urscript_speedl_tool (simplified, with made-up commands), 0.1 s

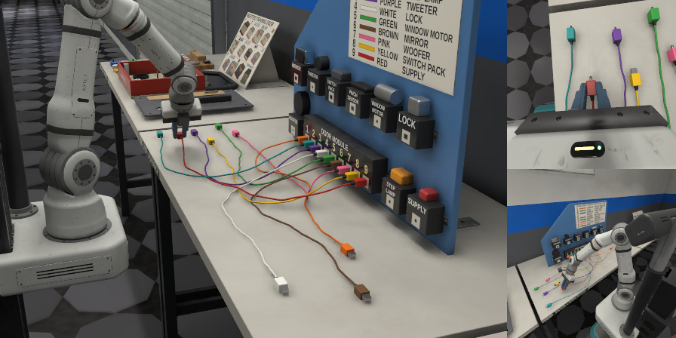R -227 556 1846, -14 85 50, 96 0 28, 17. Base. Camera 604, 0 34 94, 100 1 0

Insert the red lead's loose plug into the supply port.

speedl(in_tool([-0.183, 0.093, -0.136, -0.25, 0.02, 0.40]), a=5)
rq_move(255)
set_base([0.000, 0.000, 0.00])
